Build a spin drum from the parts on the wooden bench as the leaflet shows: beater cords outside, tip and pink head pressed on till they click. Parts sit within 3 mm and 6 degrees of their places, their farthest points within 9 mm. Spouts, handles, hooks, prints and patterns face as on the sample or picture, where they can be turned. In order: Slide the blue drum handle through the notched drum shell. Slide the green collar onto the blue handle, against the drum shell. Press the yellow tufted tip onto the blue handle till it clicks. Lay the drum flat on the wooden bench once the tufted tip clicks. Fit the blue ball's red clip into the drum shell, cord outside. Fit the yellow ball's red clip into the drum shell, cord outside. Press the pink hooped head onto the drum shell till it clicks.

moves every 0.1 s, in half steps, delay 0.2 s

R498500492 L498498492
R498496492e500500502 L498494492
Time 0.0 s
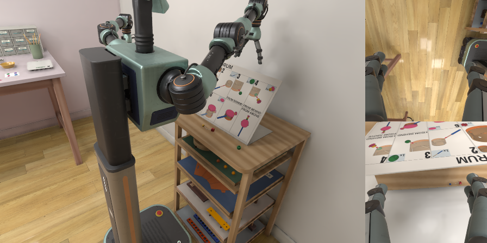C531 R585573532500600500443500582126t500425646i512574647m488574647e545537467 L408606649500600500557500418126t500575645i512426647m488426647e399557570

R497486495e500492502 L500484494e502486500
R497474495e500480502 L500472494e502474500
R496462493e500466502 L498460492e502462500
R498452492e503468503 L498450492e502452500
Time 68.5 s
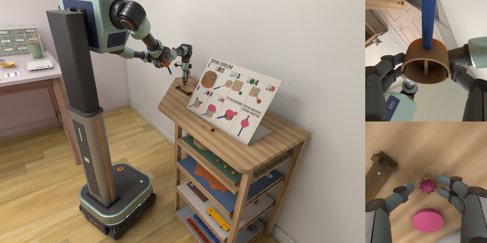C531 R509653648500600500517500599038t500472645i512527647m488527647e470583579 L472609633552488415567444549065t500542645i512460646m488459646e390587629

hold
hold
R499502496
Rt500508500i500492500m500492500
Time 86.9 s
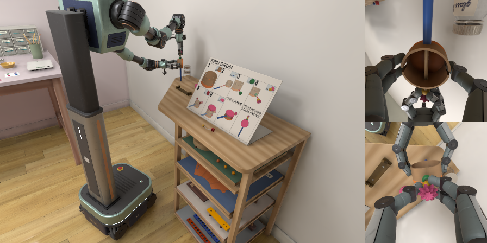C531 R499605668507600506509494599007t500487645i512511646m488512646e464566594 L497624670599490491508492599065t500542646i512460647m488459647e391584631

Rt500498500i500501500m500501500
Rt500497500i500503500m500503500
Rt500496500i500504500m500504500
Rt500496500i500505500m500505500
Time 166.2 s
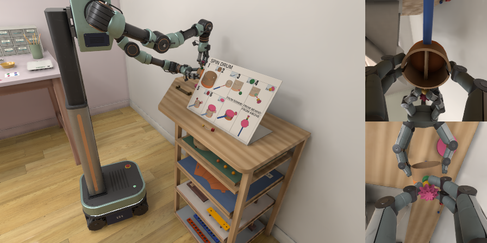C531 R536606610502599514559488580006t500488645i512511646m488511646e470563557 L534624614581499441559487580065t500542646i512460646m488459646e418590629

hold
Rt500515493i500488495m500487495
R498512499t500517492i500487495m500486494
R498516500
R496518501i500487495m500486494 Li500514499
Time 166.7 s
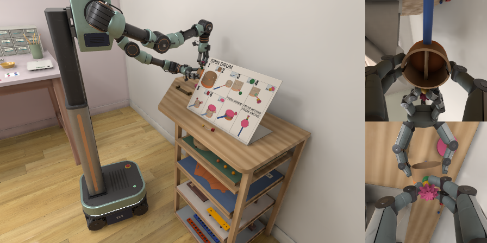C531 R536606610502599514559488580005t500488645i512511645m488511646e470563557 L534624614581499441559487580065t500542646i512460646m488460646e418590629

R496520499
R496520499
R498520499
Rt500518491m500487495
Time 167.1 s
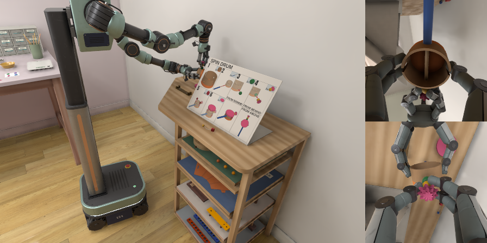C531 R536606610502599514559487580005t500488645i512511645m488511645e470563557 L534624614581499441559487580065t500542646i512461647m488460646e418590629

hold
Rt500522488i500484493m500484493
R496522499t500528484i500479490m500479490
R496524499t500528483m500478490
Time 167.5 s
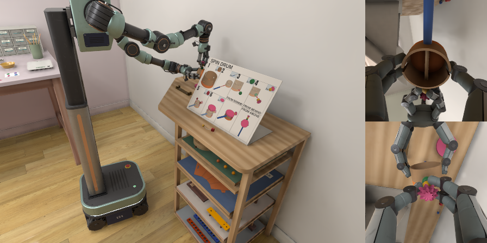C531 R536607610502599514559487580005t500488644i512511645m488511645e470562557 L534624614581499441559487580065t500543646i512461647m488460646e418590629

R496526499t500528483
R496528499i500479490
hold
R498528499
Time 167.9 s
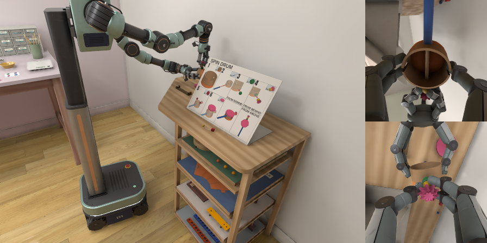C531 R536607610502599515559487580004t500489644i512511645m488511645e470563557 L534624614581499441558487580065t500543646i512461647m488460646e418590629

hold
hold
R495528497496500501500
R495530497496500499500
R496532499495502497500
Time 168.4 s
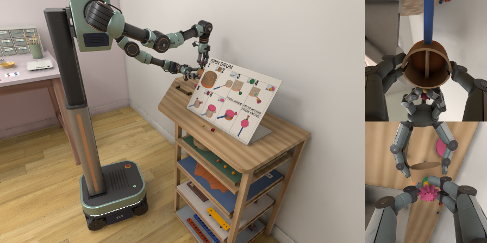C531 R536607610503599514558487580004t500489644i512511645m488511645e470563557 L534624614581499441558487580065t500543646i512461647m488460646e418590629

R496532499493502498500
hold
hold
hold
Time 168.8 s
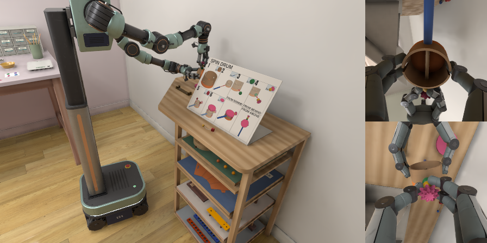C531 R536608610506599512559487580004t500489644i512511645m488511645e469564558 L534624614581499441558487580065t500543646i512461647m488460646e418590629

R497520497t500526485i500480491m500479490
R497514497t500523488i500483493m500482492
R498508499t500520490i500484494m500484493
R498502499t500519491i500486494m500485494
R495498497t500518491i500486494m500486494
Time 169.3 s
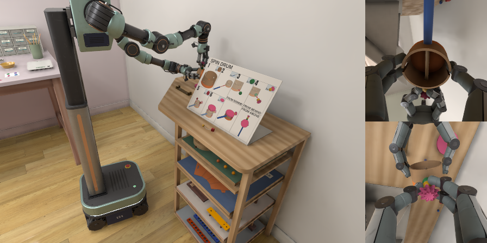C531 R536608610505599511559488580005t500489644i512511645m488511645e469563558 L534624614581499441559487580065t500543646i512461647m488460646e418590629

R495492497t500517492i500487495m500487495
Ri500488495
Rt500516492
Rm500487495
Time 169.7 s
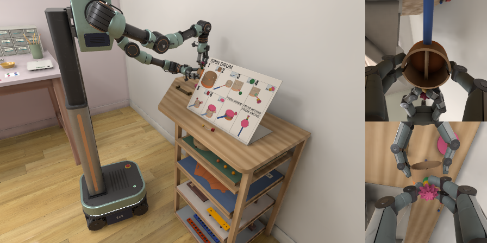C531 R536607610505599511559489580005t500489644i512511646m488511646e469563558 L534624614580499441559487580065t500543646i512461647m488460646e417590629

hold
Rt500515493i500488495m500488495
hold
hold
hold
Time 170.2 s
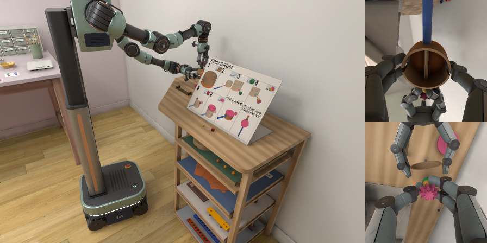C531 R536607610505599511559489580006t500489644i512511646m488511646e469563558 L534624614580499441559487580065t500543646i512461647m488460646e417590629

hold
hold
hold
hold
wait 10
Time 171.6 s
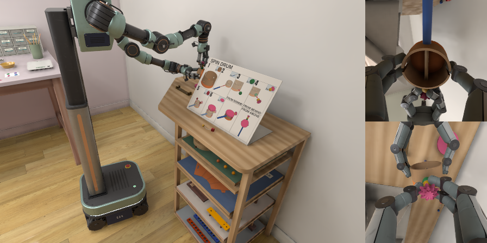C531 R536607610505599511559489580006t500489644i512511646m488511646e469563558 L534624614580499441559487580065t500543646i512461647m488460646e417590629

hold
hold
hold
hold
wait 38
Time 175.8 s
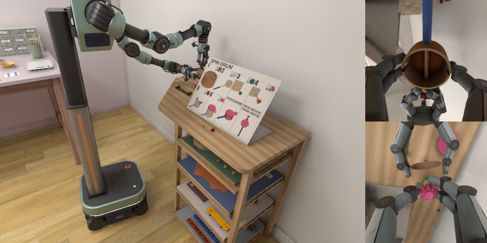C531 R536607610505599511559489580006t500489644i512511646m488511646e469563558 L534624614580499441559487580065t500543646i512461647m488460646e417590629

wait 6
Lt500479496i500513498m500513499
hold
hold
hold
Rt500518491i500486494m500485493
Rt500517491i500487494m500486493
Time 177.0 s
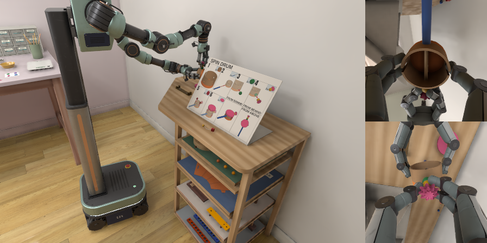C531 R536607610505599511559489580005t500489644i512511646m488511646e469563558 L534624614580499441559487580065t500542645i512460647m488459646e417590629

R497498497t500506497i500495498m500495498
Rt500499500i500501500m500501500
Rt500498500i500502500m500502500
Rt500497500i500504500m500504500 Lm500515498
Rt500496500i500504500m500504500
Rt500488500i500514500m500514500
Rt500481500i500520500m500520500
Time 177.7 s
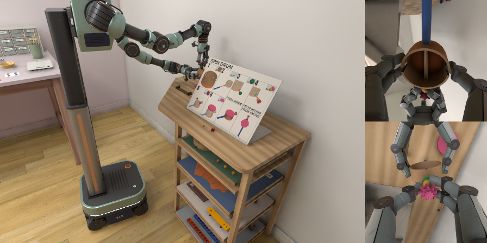C531 R536607610505599511559488580012t500485645i512514646m488514646e469563558 L534624614580499441559487580065t500542645i512460647m488459646e417590629

Ri500516500m500516500
Rt500490500
hold
hold
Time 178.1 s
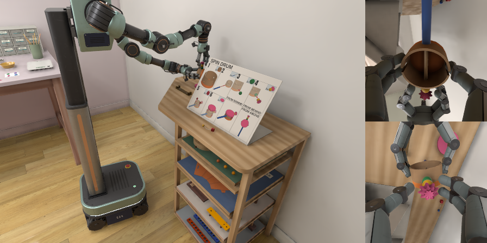C531 R536607610505599511559488580047t500468645i512532646m488532646e469563558 L534624614580499441559487580065t500542645i512460647m488459646e417590629

R498496499
R497484497
R497468497
R497454495
R496446493
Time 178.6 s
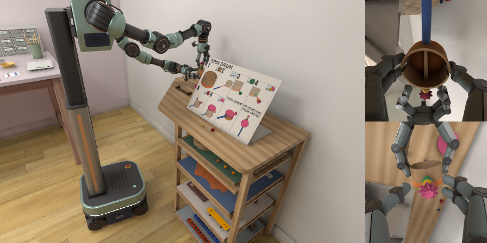C531 R536605610505599511559489580051t500466645i512534646m488534646e469563558 L534624614580499441559487580065t500542645i512460647m488459646e417590629

R497452495
R497464497
R497478497
hold
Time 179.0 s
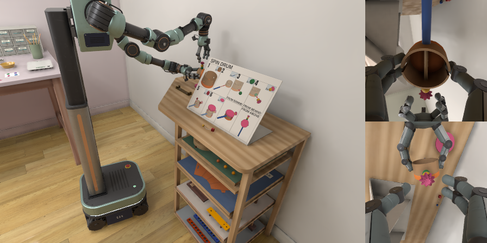C531 R536595609505599511559488580051t500466645i512534646m488534646e470560558 L534624614580499441559487580065t500542645i512460647m488459646e417590629

hold
hold
R485492489
R475484482504500499500t500495500i500504500m500504500
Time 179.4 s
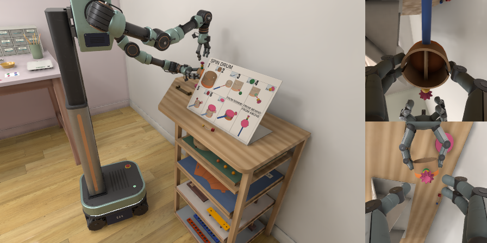C531 R535593609505599511559488580051t500466645i512534646m488534646e470560559 L534624614580499441559487580065t500542645i512460647m488459646e417590629

R472480480517500494500
R476480479530500486500
R475494465533502484500
R471508448531504484500i500501501
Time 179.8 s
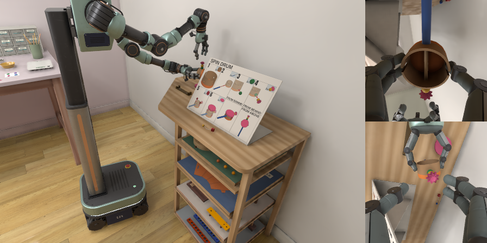C531 R531590605510597523558476578058t500461645i512537646m488537646e465572556 L534624614580499441559487580065t500542645i512460647m488459646e417590629

R468518436529504483500
R458534424521506485500
R446554408510506489500 L498496500
R442564401499506496500 L496482501
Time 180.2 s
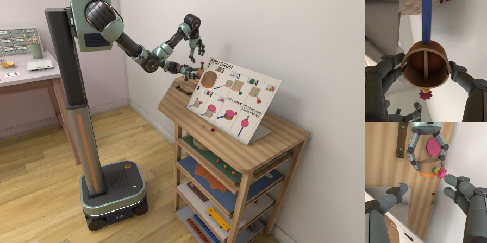C531 R524594592523588542556453568060t500461645i512538647m488537646e452591544 L534624614580499441559487580065t500542645i512460647m488459646e418590629

R443568405491506498500 L493468504502500500500
R444572407486506501500 L482460509517506492500
R444574407482508502500 L468462514533512482500
R446572406480508503500 L457470517552520471500
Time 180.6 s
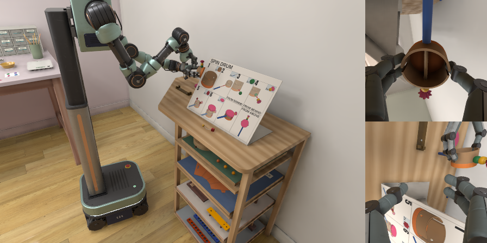C531 R512609571527589537558455568060t500461645i512538647m488537646e437605526 L532619615579501439560482578065t500542645i512460647m488459646e414593628

R446572408478506501500 L447478519567526463500
R450572405475506500500 L443480520576528458500
R454570404475508498500 L443478520580528456500
R466560412476508496500 L443476520579526454500
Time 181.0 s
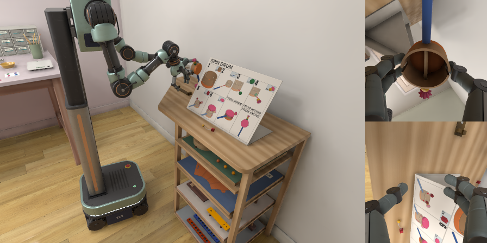C531 R501626550528594520562466571060t500461645i512538647m488537646e422609508 L522615619569513429560435547065t500542645i512460647m488459646e407597631

R479546425479508491500 L444474522579522454500
R491534440484506485500 L440474533581518453500
R500520457490504484500 L433476547582514455500
R501508479494502491500 L424488566576512465500
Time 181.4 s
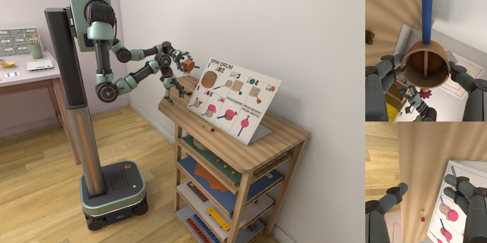C531 R496637533535594504564473572060t500461645i512538647m488537646e410608494 L509610625566534433535407487065t500542645i512460647m488459646e398601633

L411506580570510476500
L406520585562510491500
L407528583554512503500
L406530579550514510500
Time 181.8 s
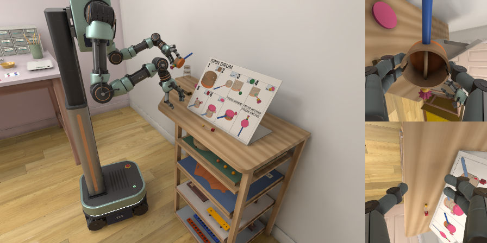C531 R496638530538592502564473572060t500461645i512538647m488537646e408607492 L491612642569554451515424437065t500542645i512460647m488459646e381605642

L404530579547514515500
L402526580546514519500
L402522578545516524500
L400514578544518528500
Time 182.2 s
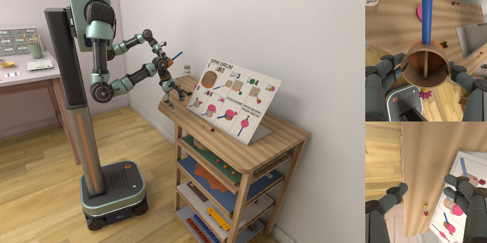C531 R496638530538592502564473572060t500461645i512538647m488537646e408607492 L470619660557575468514453413065t500542645i512460647m488459646e364600657

L402506580542518529500
L404494579541518531500
L402484580542518535500
L406476577540516537500
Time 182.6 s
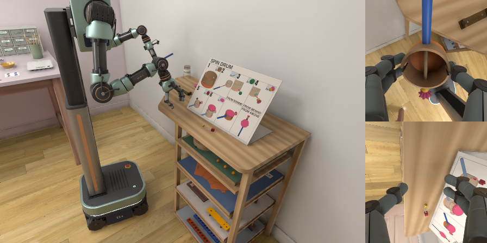C531 R496638530538592501564473572060t500461645i512538647m488537646e408607492 L448621678536593490507486401065t500542645i512460647m488459646e351588672

L407476575538516538500
L416476568535516535500
L426478560532514529500
L441482545524510523500
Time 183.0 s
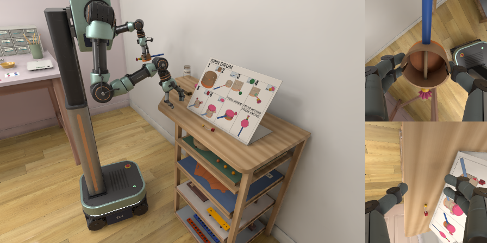C531 R496638530538592501564473572060t500461645i512538647m488537646e408607492 L428616696510598515494516401065t500542645i512460647m488459646e344573682

L458488531516506517500
R499500496 L475492516511504510500
hold
hold
